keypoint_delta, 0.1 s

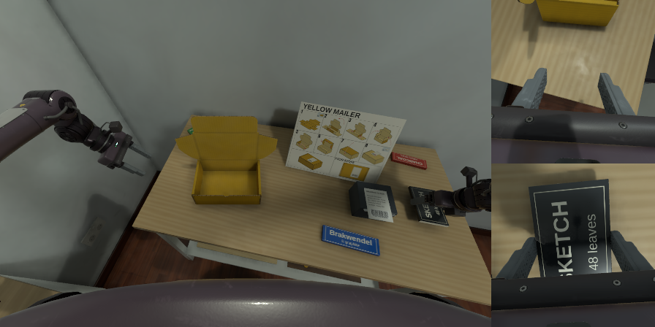R 654 675 299, 6 95 31, 98 1 -21, 89. L -347 563 399, 57 82 0, -1 0 -100, 64. Base. Head 0 54. Camera 720, 0 82 58, 100 0 0

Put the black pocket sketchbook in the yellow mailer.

R473465513497501481477508492 L500500500 B500500500 E500500
